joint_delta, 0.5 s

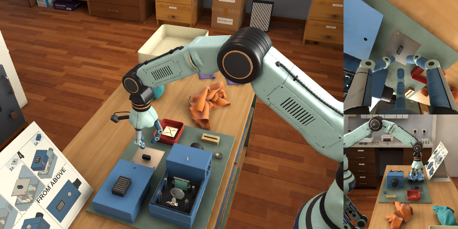R joints 3 43 72 1 57 80, 592 -34 900, -1 0 -100, 11 -99 0, 30, tips 0 -23 146, 20 11 146, -20 12 147. Torso joints 265. Base. Camera 136 634 1679, 36 -68 -64, -89 -45 -2

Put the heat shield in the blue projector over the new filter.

R500524509499462501499t500500500i500500500m500500500
